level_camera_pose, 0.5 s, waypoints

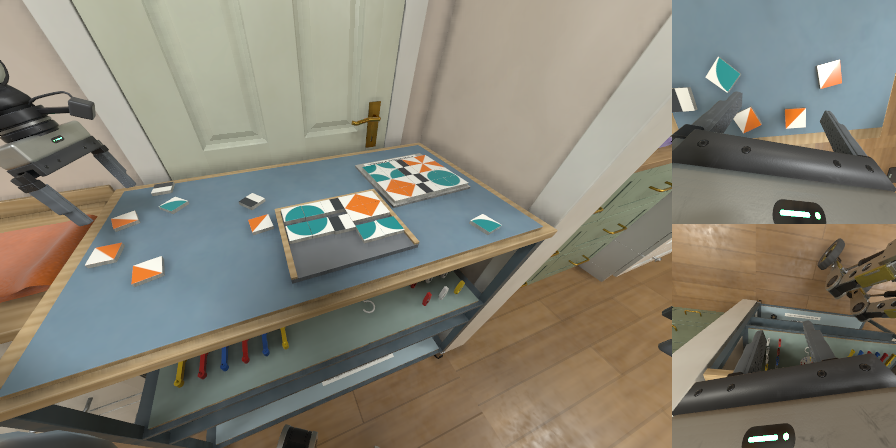R 406 269 111, -1 100 0, -77 0 -64, 52. L -429 244 343, 23 97 0, 6 -2 -100, 110. Base. Head 10 42. Camera 368, 0 67 74, 100 0 0
R602567278499600500423500436052 L393561336523597500506498400110 B500500500 E500500

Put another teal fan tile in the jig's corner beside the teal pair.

R602568278499600500423500436052 L403560347500600500462500408110
